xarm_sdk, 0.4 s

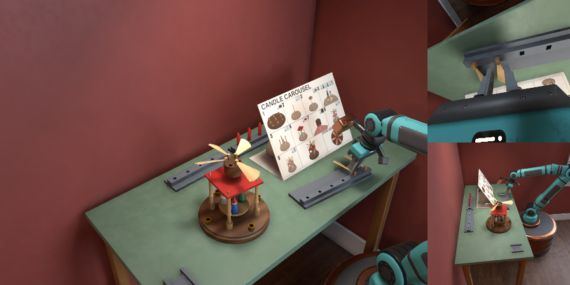R 345 -107 69, 30 -6 -95, 20 98 0, 23. Camera -178 1022 961, 63 -55 -56, -68 -74 -4
arm.set_servo_cartesian([345.4, -106.8, 69.4, -179.7, 17.7, 168.7])
arm.set_gripper_position(176)

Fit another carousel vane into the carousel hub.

arm.set_servo_cartesian([346.1, -106.0, 66.1, -179.7, 17.6, 168.7])
